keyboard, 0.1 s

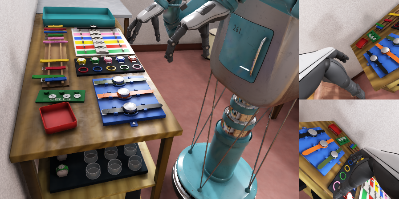R 17 336 888, 0 100 0, -92 0 -40, 96, tips 15 -12 123, 21 106 124, 4 106 125. L 130 246 578, 0 100 0, 92 0 40, 96, tips 15 12 123, 21 -106 124, 4 -106 125. Base. Camera 1297, 6 57 82, 99 -11 0

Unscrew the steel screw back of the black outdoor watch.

B 20 -19 1.2
